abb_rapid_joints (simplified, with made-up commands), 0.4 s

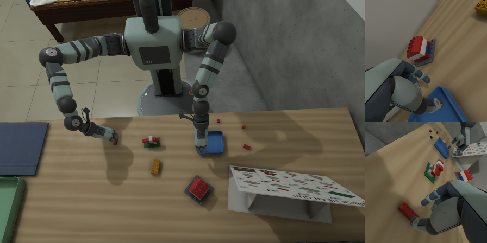R joints 130 46 41 90 29 -48 -106, 516 -210 44, 0 5 -100, 16 99 5, 16, tips 12 20 104, 13 59 106, 5 36 62, -8 34 56. L joints 144 20 25 104 29 -1 -14, 581 194 63, 5 1 -100, -100 0 -5, 21, tips 12 -15 104, 13 -62 105, 5 -36 62, -8 -34 55. Torso joints 535. Base. Camera 911 158 1037, -42 -3 -91, 2 100 -4
T_ROB_R: MoveAbsJ [129.9,45.6,41.4,90.3,28.5,-47.6,-105.7], v10, fine, tool0;
T_ROB_R: g_MoveTo 15.7;
T_ROB_R: Set_thumb [12.5,19.5,104.3];
T_ROB_R: Set_index [13.0,59.3,105.5];
T_ROB_R: Set_middle [5.1,36.3,62.3];
T_ROB_R: Set_ring [-8.4,33.8,55.5];
T_ROB_L: MoveAbsJ [144.4,19.8,24.6,104.0,28.9,-1.1,-13.6], v10, fine, tool0;
T_ROB_L: g_MoveTo 21.3;
T_ROB_L: Set_thumb [12.3,-15.5,104.4];
T_ROB_L: Set_index [12.8,-62.3,105.0];
T_ROB_L: Set_middle [5.1,-36.4,62.2];
T_ROB_L: Set_ring [-8.1,-34.0,55.1];
Set_torso [535.0];
Set_base [0.0,0.0,0.0];

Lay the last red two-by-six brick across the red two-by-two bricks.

T_ROB_R: MoveAbsJ [127.8,45.6,41.5,91.0,27.1,-45.3,-105.2], v40, fine, tool0;
T_ROB_R: Set_thumb [12.6,19.4,104.4];
T_ROB_R: Set_index [12.9,59.3,105.5];
T_ROB_R: Set_middle [5.1,36.4,62.3];
T_ROB_R: Set_ring [-7.6,33.8,55.6];
T_ROB_L: Set_index [12.5,-61.3,104.9];
T_ROB_L: Set_middle [5.3,-36.7,61.5];
T_ROB_L: Set_ring [-8.0,-33.9,54.9];
Set_base [0.2,-0.1,0.0];
